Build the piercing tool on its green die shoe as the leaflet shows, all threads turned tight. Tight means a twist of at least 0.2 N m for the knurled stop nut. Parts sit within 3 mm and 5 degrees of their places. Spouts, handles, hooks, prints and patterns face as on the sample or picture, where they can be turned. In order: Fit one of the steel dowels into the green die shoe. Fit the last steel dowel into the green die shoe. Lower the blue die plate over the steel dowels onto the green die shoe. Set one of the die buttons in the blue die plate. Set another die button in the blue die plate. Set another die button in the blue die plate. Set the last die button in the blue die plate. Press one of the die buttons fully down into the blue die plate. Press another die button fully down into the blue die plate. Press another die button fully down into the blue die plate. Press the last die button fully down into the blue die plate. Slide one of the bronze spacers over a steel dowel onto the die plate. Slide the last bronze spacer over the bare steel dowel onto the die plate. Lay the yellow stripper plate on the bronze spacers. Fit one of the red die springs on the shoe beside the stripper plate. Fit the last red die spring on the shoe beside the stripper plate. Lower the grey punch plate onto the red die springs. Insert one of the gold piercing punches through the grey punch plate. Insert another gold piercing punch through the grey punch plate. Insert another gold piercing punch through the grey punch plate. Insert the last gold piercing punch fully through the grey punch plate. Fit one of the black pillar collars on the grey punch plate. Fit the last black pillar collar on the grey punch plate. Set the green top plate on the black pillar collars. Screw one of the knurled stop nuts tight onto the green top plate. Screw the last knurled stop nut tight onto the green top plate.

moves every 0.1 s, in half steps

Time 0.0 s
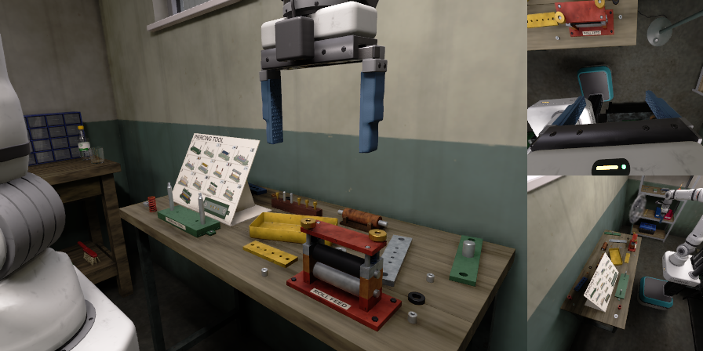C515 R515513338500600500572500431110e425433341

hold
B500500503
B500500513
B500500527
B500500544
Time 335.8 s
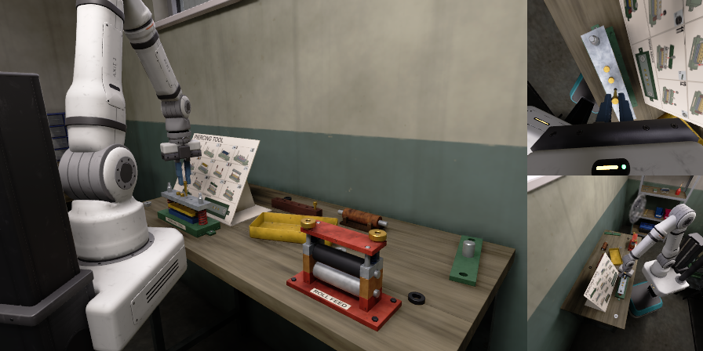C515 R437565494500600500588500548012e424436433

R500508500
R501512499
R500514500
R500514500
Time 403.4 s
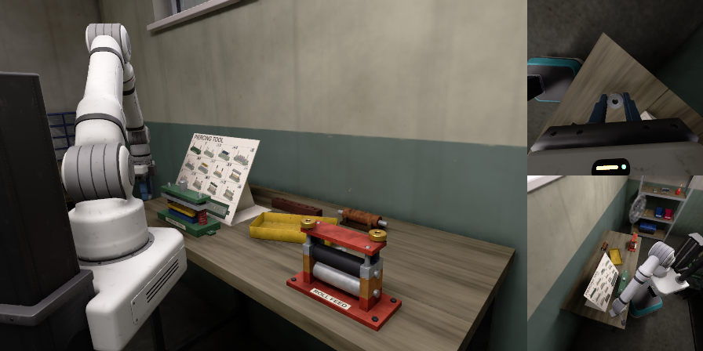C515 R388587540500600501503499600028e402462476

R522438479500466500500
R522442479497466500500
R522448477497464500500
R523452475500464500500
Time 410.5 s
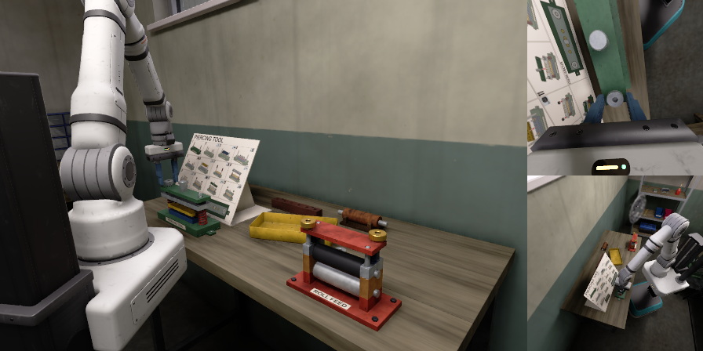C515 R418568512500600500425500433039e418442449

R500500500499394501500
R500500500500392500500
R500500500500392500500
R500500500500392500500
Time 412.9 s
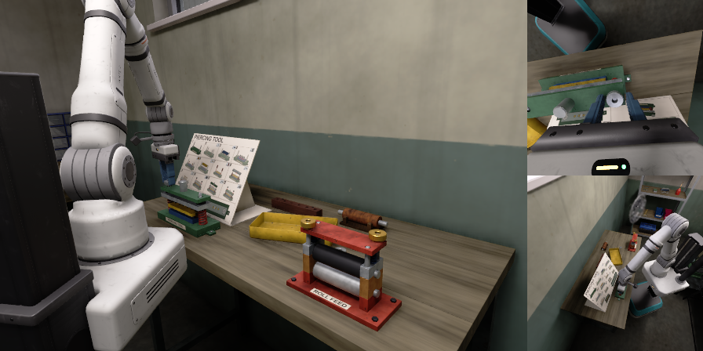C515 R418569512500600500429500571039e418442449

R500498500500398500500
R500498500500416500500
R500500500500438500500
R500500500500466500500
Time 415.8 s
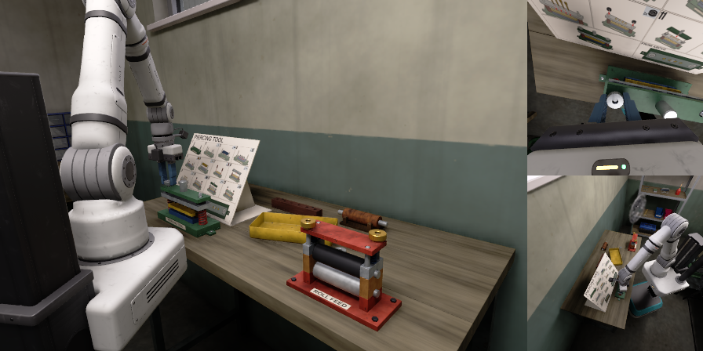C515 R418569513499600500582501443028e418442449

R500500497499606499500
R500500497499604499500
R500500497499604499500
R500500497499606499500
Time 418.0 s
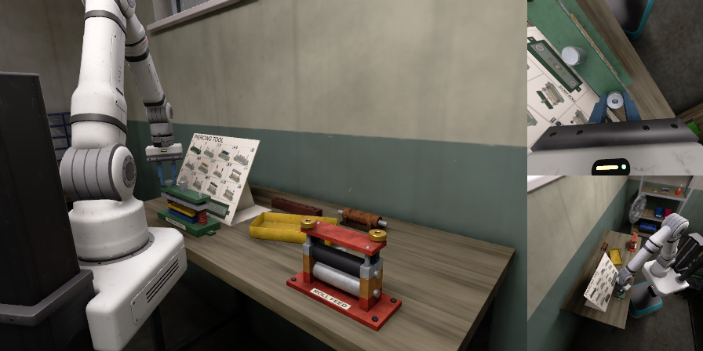C515 R418569512500600500402500479028e418442449

R500496500500486500511
R500496500500468500500
R500496500499438501500
R500500497499410501500
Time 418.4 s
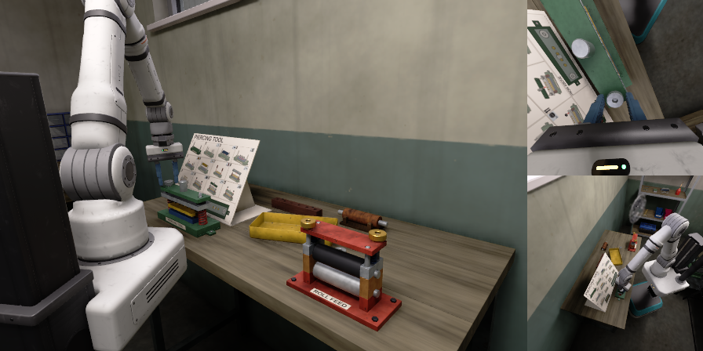C515 R418569512500600500410500456039e418442449

R500502500500396500500
R500500500500394500500
R500500500500394500500
R500500500500392500500
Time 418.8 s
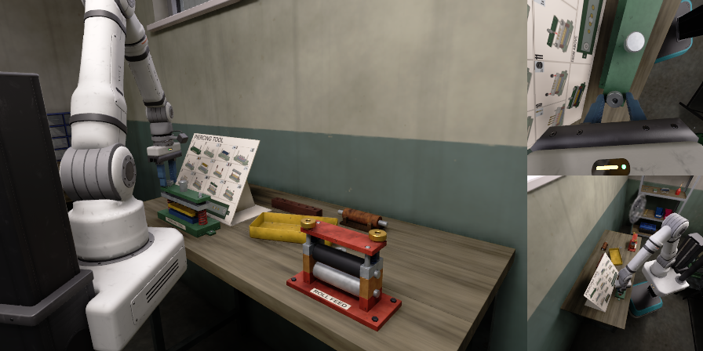C515 R418569512500600500467500406039e418442449

R500500500500392500500
R500498500500394500500
R501500499499394501500
R501500499499392501500
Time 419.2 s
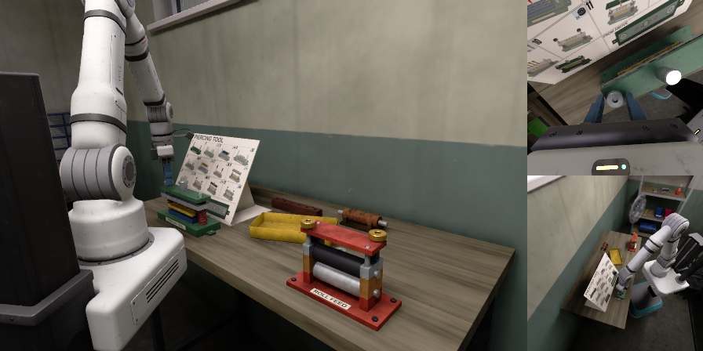C515 R418569512500600500544500410039e418442449

R500500500500392500500
R499498499500394500500
R499500499500394500500
R500500500500392500500
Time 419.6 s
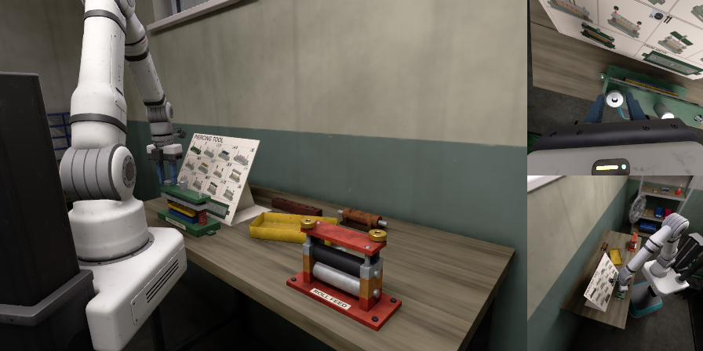C515 R418569512500600500595500468039e418442449

R500500500500392500500
R500500500500394500500
R500500500500394500500
R500500500500392500500
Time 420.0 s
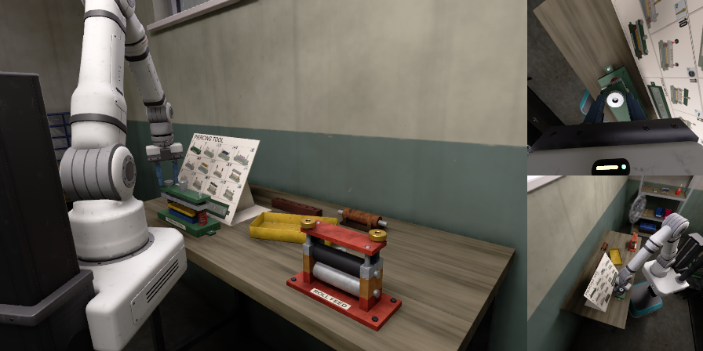C515 R418569512500600500589500545039e418442449

R500498500500392500500
R500498500500394500500
R500500500500394500500
R500500500500394500500
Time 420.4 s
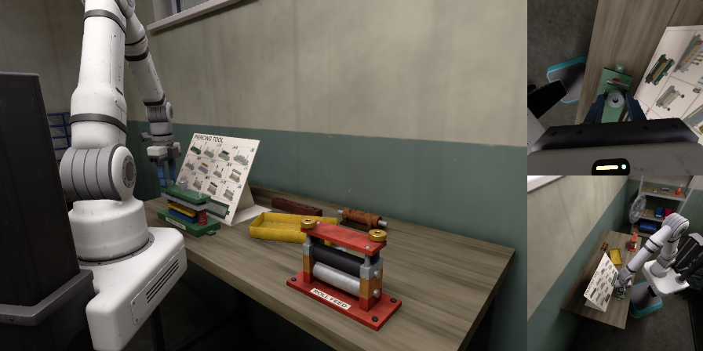C515 R418569512500600500531500595039e418442449

R500500500500392500500
R500500500500392500500
R500500500500394500500
R500500500500394500500
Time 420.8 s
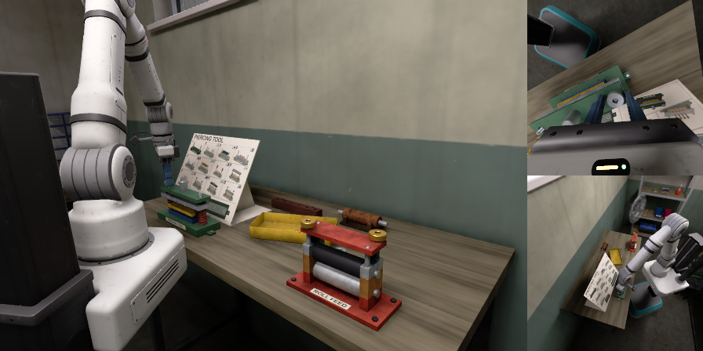C515 R418569512500600500454500589039e418442449

R501498499500392500500
R501498499500396500500
R500500500500416500500
R500500500500438500500
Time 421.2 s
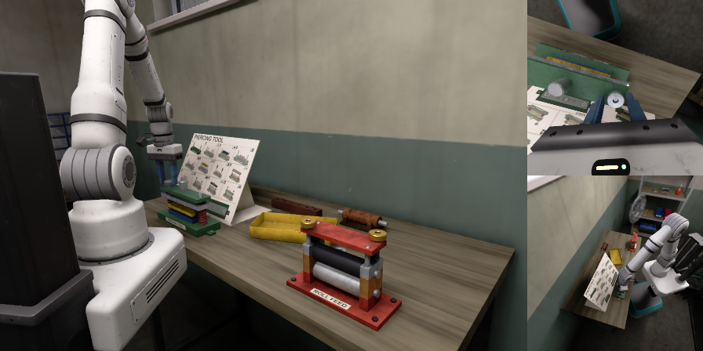C515 R418569512500600500406500535039e418442449

R500500500500466500500
hold
hold
hold
hold
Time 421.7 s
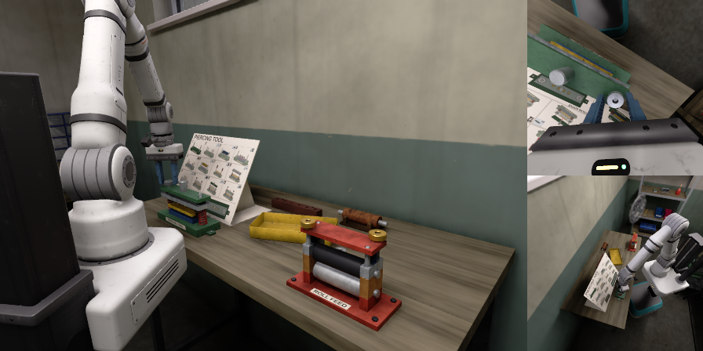C515 R418569512500600500402500521039e418442449

hold
R500502500
hold
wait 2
R500500500500500500461
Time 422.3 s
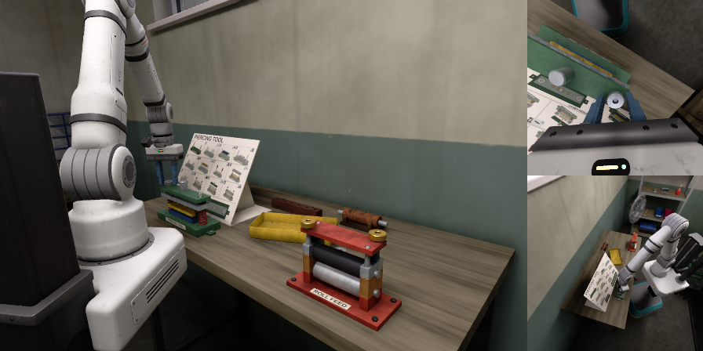C515 R418569512500600500402500521039e418442449

R499500501500504500500
R499500501500522500500
R500500500500544500500
R500500500500572500500
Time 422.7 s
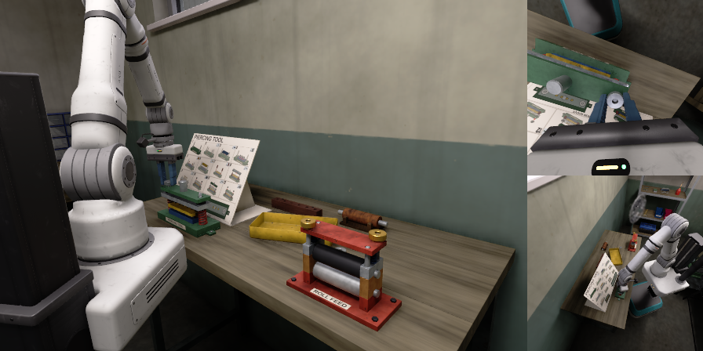C515 R418569512500600500410500543029e418442449

R500500500500594500500
R500500500500604500500
R500500500500606500500
R500500500500606500500
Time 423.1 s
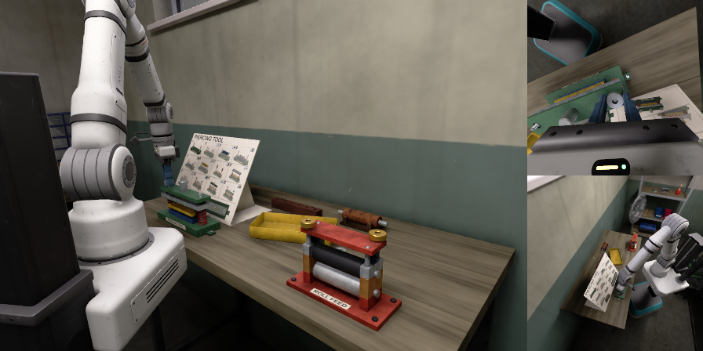C515 R418569512500600500464500593029e418442449

R500500500500606500500
R500500500500604500500
R500500500500604500500
R501500499500606500500
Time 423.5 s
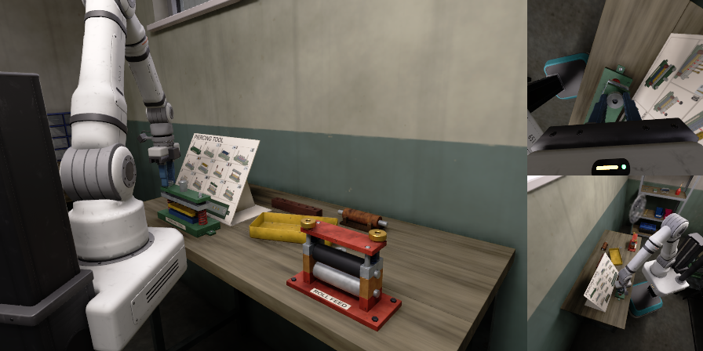C515 R418569512499600500540500592029e418442449

R501500499500606500500
R501500499499606499500
R501500499499606499500
R500498497500606500500
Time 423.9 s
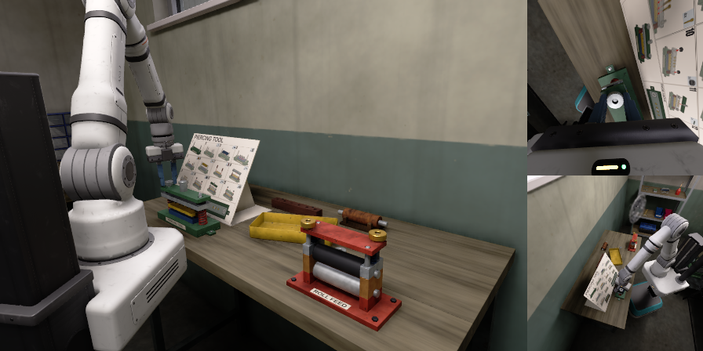C515 R418569512500600500593500536029e418442449

R500498497500606500500
R500498497499606499500
R500498497499606499500
R499498499500606500500
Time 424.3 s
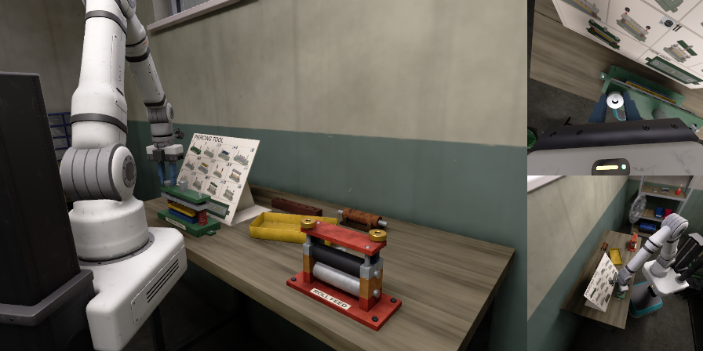C515 R418570512499600500592501460029e418442449

R499498499500604500500
R499498499499604499500
R499498499499606499500
R499498499499606499500
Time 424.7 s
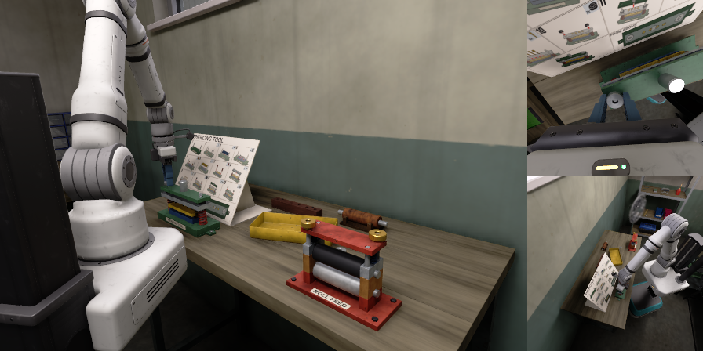C515 R418570512499600500537501407028e418442449

R499498499499606499500
R499498499499606499500
R499498499499606499500
R499498499499606499500
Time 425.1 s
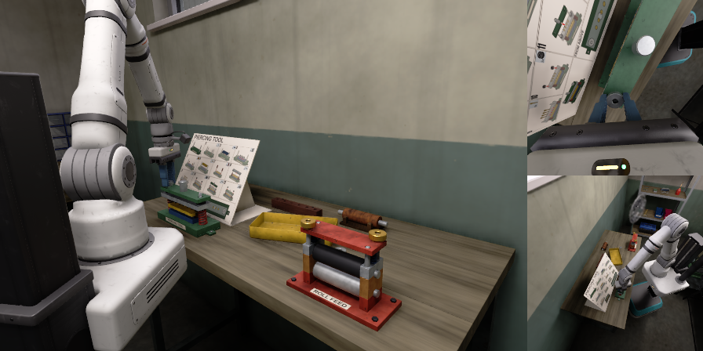C515 R418570512500600501461500408028e418442449

R499498499500606500500
R499498499500606500500
R499498499500602500500
R499498499500584500500
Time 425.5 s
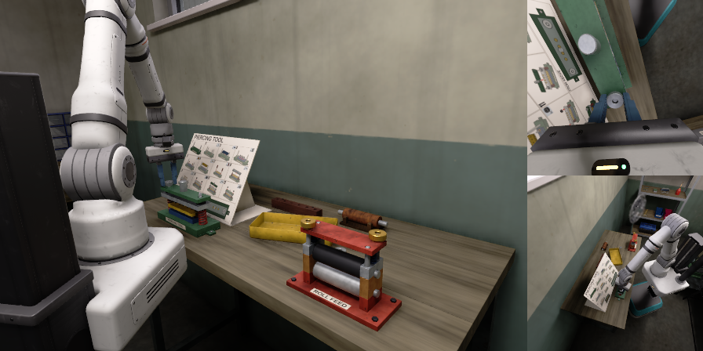C515 R418570512500600500408500460028e418442449

R500498500500560500500
R500498500500532500500
R500498500500512500500
hold
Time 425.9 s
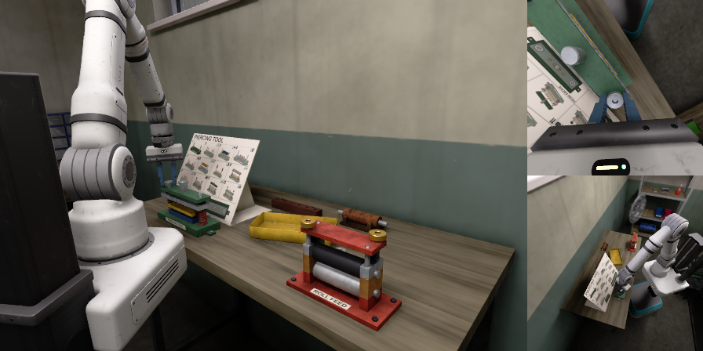C515 R418570512500600500402500480028e418442449

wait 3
R500496500
hold
hold
R500496500500486500511
R500496500500468500500
R500496500500438500500
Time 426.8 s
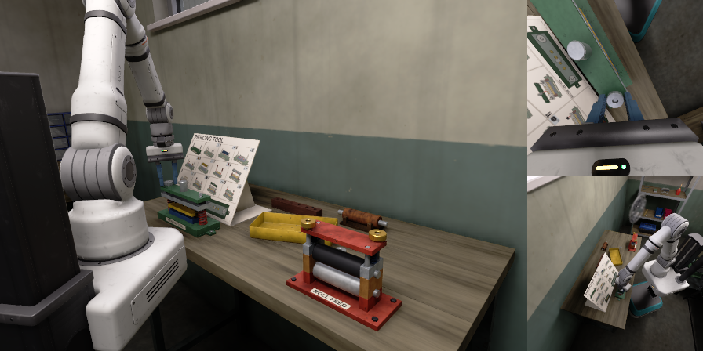C515 R418569512500600500407500464038e418442449

R499498499500410500500
R499500499500396500500
R500500500499394501500
R500500500499394501500
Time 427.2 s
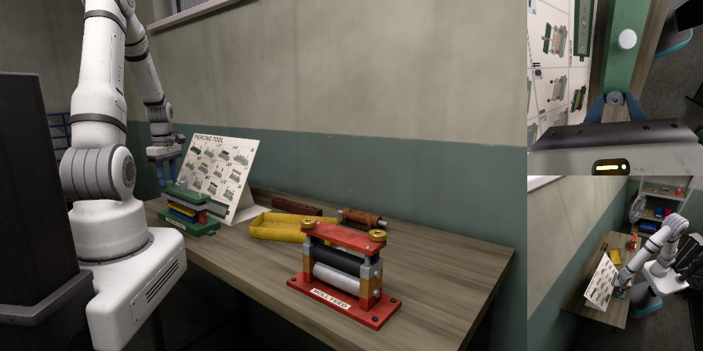C515 R418569512500600500457500410039e418442449

R500500500500392500500
R500500500500392500500
R500500500500394500500
R500500500500394500500
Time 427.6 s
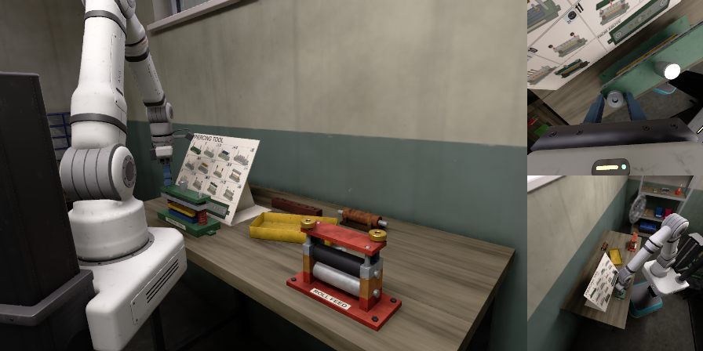C515 R418569512500600500534500406039e418442449

R500500500500392500500
R500498500500392500500
R500500500500394500500
R500500500500394500500
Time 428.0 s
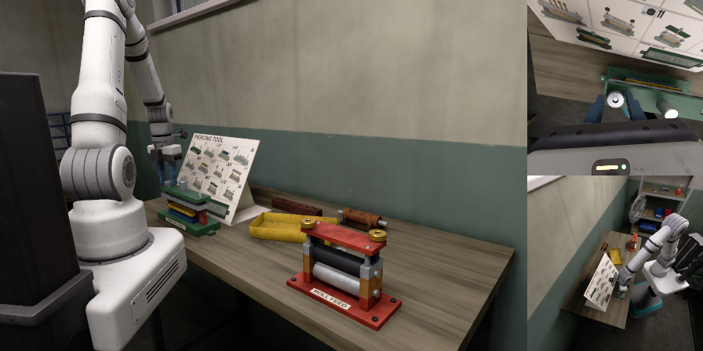C515 R418569512500600501591500458039e418442449

R501500499499392501500
R501498499499392501500
R500500500500394500500
R500500500500394500500
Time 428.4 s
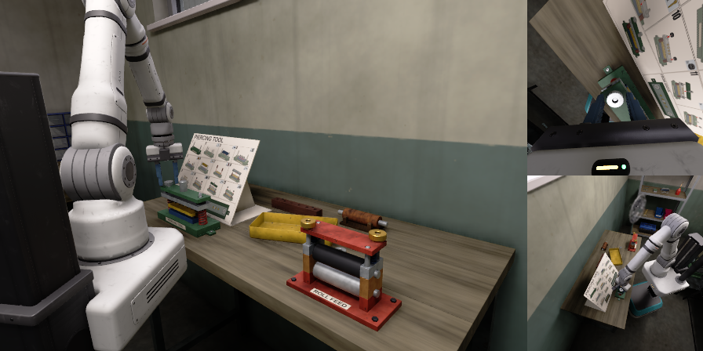C515 R418569512500600500593500536039e418442449

R500500500500392500500
R500498500500392500500
R499498499500394500500
R500500500500394500500
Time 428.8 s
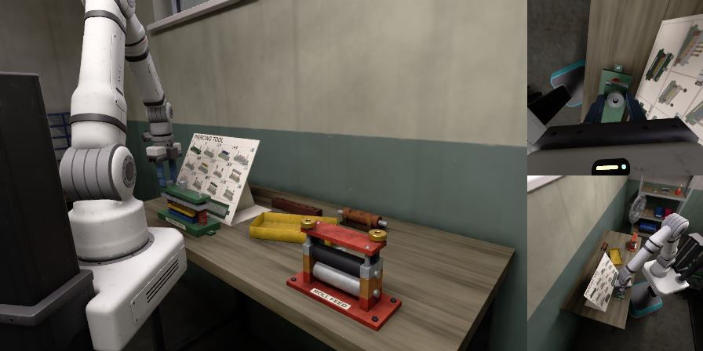C515 R418569512500600500540500592039e418442449

R500500500500394500500
R500500500500392500500
R500500500500392500500
R500500500500394500500
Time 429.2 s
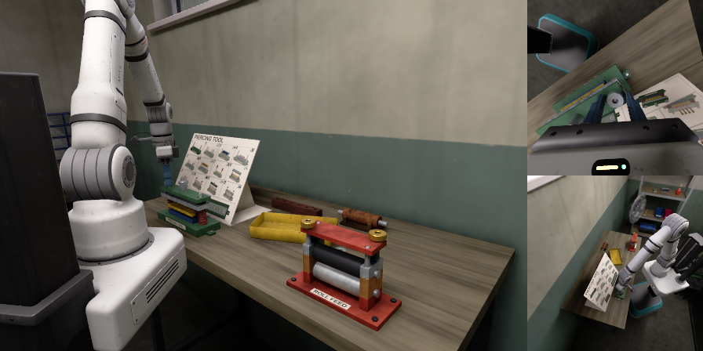C515 R418569512500600500463500593039e418442449

R500500500499394501500
R500498500499392501500
R500498500501396501500
R500500500501416501500
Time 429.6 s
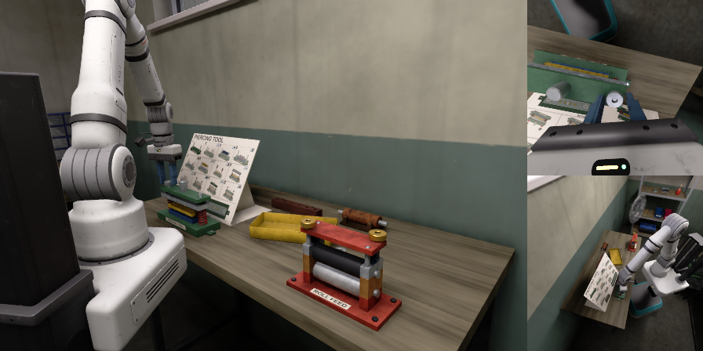C515 R418569512500600500409500541039e418442449

R501500499500438500500
R500500500500466500500
hold
hold
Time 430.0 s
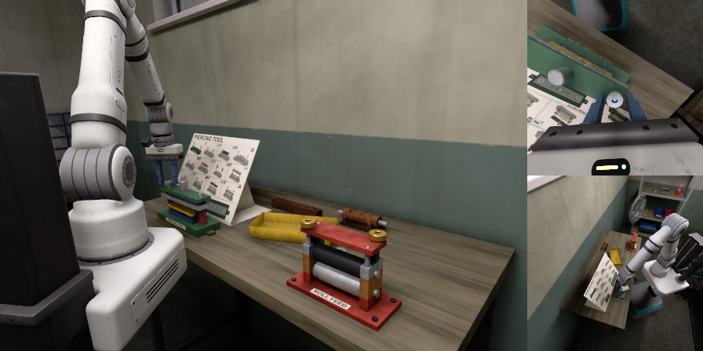C515 R418569512500600500402500521039e418442449

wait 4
R501502499
hold
R500500500
hold
hold
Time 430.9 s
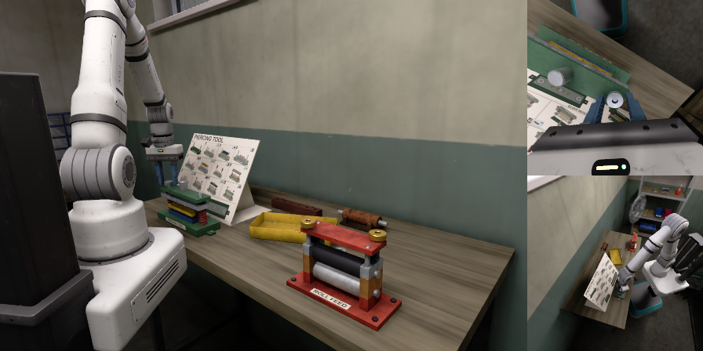C515 R418569512500600500402500522039e418442449

R500502500500500500461
R499504499500504500500
R499502499500520500500
R500500500500542500500
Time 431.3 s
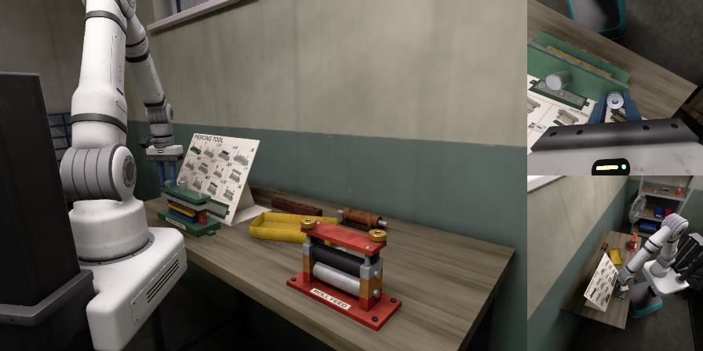C515 R418570512500600500405500531029e418442450

R499500499500570500500
R499500499500592500500
R499500499500602500500
R499500499500604500500
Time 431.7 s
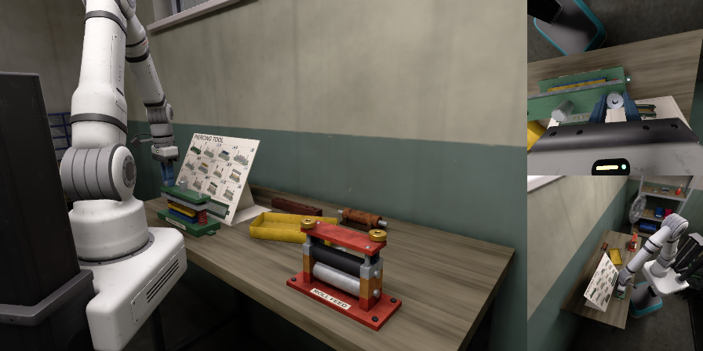C515 R418570512500600500445500584028e418442450

R499500499500604500500
R499500499500602500500
R499498499500602500500
R499498499500604500500
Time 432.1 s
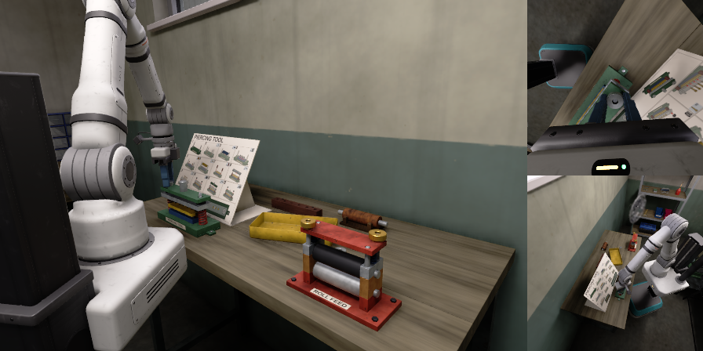C515 R418570512500600500518500598028e418442450

R500498497500604500500
R500498497500602500500
R500498497499602499500
R500498497499604499500
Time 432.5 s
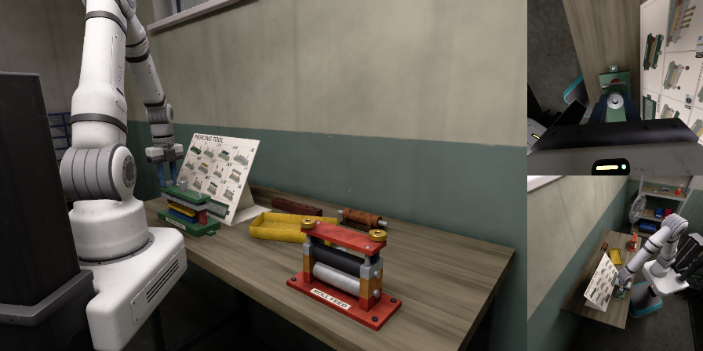C515 R418570512500600500581500559028e418442450

R500498497500604500500
R500498497500602500500
R500498497500602500500
R500498497500602500500
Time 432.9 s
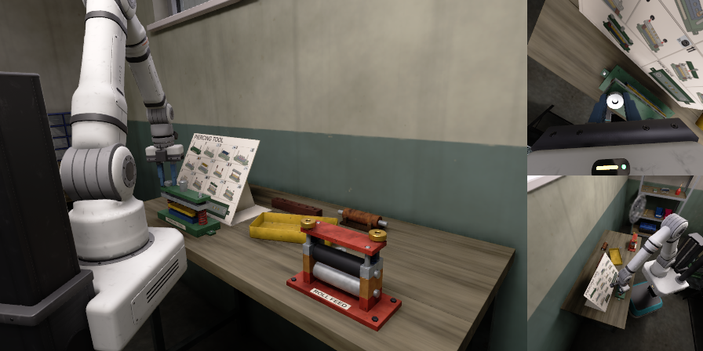C515 R418570513500600500599501487028e418442450

R498498496499596499500
R497498497499586499500
R497498497500574500500
R497498497500566500500
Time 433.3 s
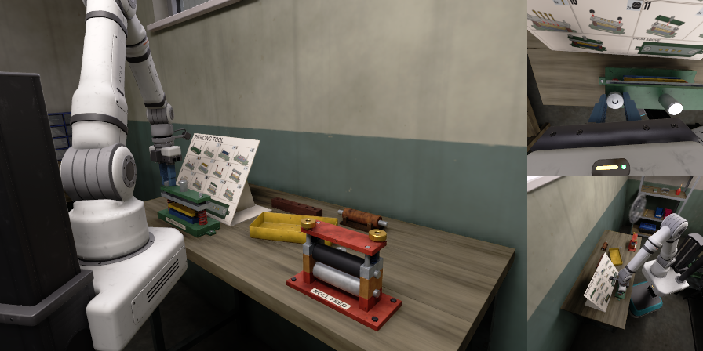C515 R418570512500600501574501432028e418442450

R497498497499564499500
R497498497499562499500
R497498497500562500500
R497498497500562500500
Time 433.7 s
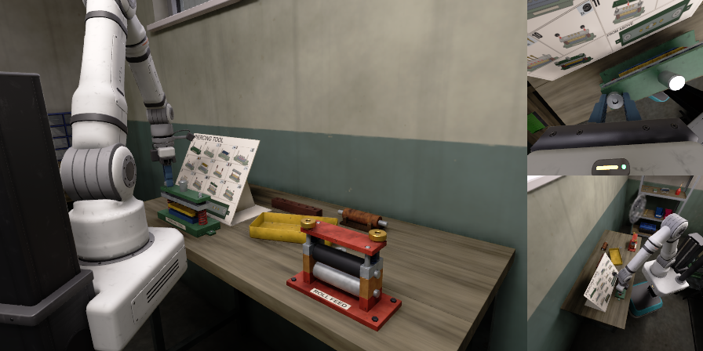C515 R418570512500600501536501407028e418442450

R497498497499562499500
R497498497500562500500
R497498497500562500500
R497498497500564500500
